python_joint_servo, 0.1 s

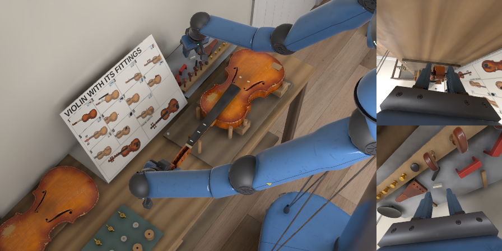R joints 19 31 51 -11 -65 32, 629 -442 883, 23 -25 -94, 74 68 0, 36. L joints 3 37 34 43 -88 -123, 579 89 907, -17 -70 -70, 94 -32 10, 39. Torso joints 804. Base. Camera 309 904 2378, 14 -55 -82, -98 -22 -2
right.servo_j([0.329, 0.540, 0.885, -0.184, -1.128, 0.552])
right.gripper.move(0.036)
left.servo_j([0.055, 0.645, 0.600, 0.758, -1.540, -2.141])
left.gripper.move(0.039)
torso.move(0.804)
base.move(0.000, 0.000, 0.000)

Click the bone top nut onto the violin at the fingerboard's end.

right.servo_j([0.333, 0.552, 0.819, -0.178, -1.071, 0.553])
left.servo_j([0.054, 0.646, 0.597, 0.757, -1.539, -2.140])
left.gripper.move(0.001)
